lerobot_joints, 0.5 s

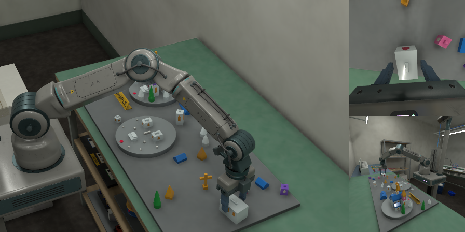R joints 17 62 -45 73 46 63 9, 550 -399 887, 0 0 -100, 97 24 0, 65. Torso joints 542. Base. Camera -89 -1307 2052, 35 71 -61, 90 -44 0
{"j1.pos": 16.5, "j2.pos": 62.2, "j3.pos": -45.1, "j4.pos": 73.1, "j5.pos": 45.8, "j6.pos": 62.6, "j7.pos": 9.4, "grip.pos": 59, "t1.pos": 541.6, "forward.pos": 0.0, "left.pos": 0.0, "turn_left.pos": 0.0}

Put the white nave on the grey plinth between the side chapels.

{"j1.pos": 16.6, "j2.pos": 62.8, "j3.pos": -44.8, "j4.pos": 73.0, "j5.pos": 45.9, "j6.pos": 62.1, "j7.pos": 9.4, "grip.pos": 22, "t1.pos": 541.6, "forward.pos": 0.1, "left.pos": 0.0, "turn_left.pos": 0.0}
